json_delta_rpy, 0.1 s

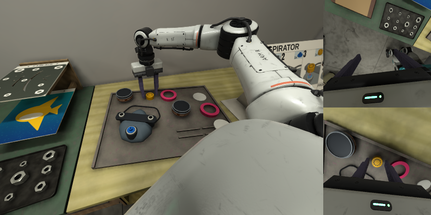R 538 -367 34, 0 -1 -100, -38 -93 1, 59. L 405 394 279, 0 0 -100, 0 -100 0, 128. Base. Head -44 43. Camera 130 -58 412, 53 -51 -68, -69 -72 0

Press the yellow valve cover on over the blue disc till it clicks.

{"right": {"position": {"x": -0.2, "y": -0.1, "z": -0.6}}}
